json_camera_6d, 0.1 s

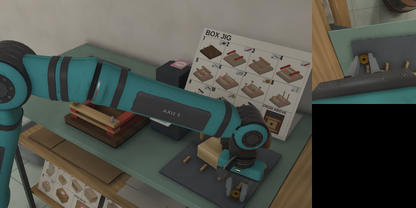R 217 243 926, 0 84 54, -86 -28 43, 27. Base. Camera 730, -1 -84 -54
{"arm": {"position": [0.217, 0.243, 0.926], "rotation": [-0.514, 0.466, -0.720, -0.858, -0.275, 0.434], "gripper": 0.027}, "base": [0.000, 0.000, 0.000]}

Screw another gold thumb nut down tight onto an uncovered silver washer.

{"arm": {"position": [0.212, 0.226, 0.920], "rotation": [-0.484, 0.478, -0.733, -0.875, -0.253, 0.412], "gripper": 0.000}, "base": [0.000, 0.000, 0.000]}
